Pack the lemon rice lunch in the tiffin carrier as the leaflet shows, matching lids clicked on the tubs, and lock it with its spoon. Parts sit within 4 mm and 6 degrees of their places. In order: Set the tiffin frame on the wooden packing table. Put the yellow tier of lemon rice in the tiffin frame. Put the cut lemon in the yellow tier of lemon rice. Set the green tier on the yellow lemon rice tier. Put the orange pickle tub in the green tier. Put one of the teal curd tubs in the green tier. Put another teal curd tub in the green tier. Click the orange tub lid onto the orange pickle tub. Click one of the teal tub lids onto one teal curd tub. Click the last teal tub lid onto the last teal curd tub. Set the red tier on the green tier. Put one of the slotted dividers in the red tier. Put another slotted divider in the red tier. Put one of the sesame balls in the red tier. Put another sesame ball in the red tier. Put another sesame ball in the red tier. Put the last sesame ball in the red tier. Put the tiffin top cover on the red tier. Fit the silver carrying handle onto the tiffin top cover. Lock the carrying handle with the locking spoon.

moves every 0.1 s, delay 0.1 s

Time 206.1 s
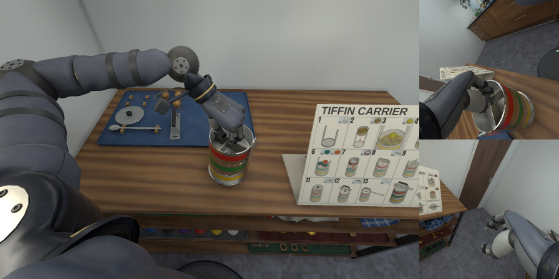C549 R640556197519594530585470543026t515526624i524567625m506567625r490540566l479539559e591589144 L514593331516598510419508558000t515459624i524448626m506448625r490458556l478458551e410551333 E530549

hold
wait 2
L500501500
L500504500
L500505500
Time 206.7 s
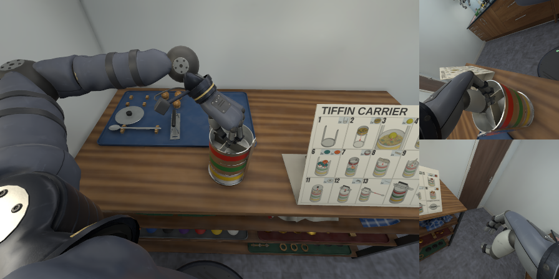C549 R640556197519594530585470543026t515526624i524567625m506567625r490540566l479539559e591589144 L514593331516598510419508558000t515459624i524448626m506448625r490458556l478458551e410552333 E530549

L500505500
L500505500
L500506499
L500506499
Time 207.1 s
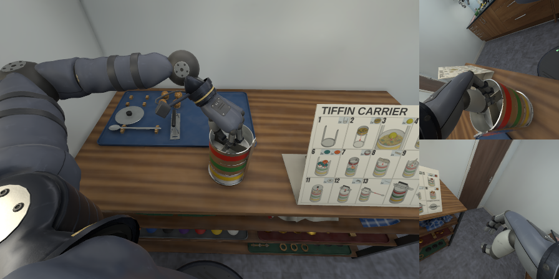C549 R640556197519594530585470543026t515526624i524567625m506567625r490540566l479539559e591589144 L514596331516598510419508558000t515459624i524448626m506448625r490458556l478458551e410553332 E530549

L499506499e499499499
Le499498499
L500502500
hold
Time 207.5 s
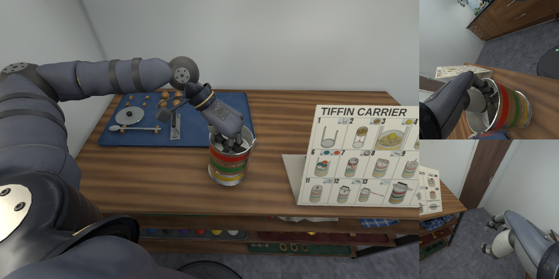C549 R640556197518594530585470543026t515526624i524567625m506567625r490540566l479539559e590590144 L514599331516598510419508558000t515459624i524448626m506448625r490458556l478458551e410553332 E530549

hold
hold
L500498500t503480492i497510496m499510495
L500496500t500501500i500501500m500501500
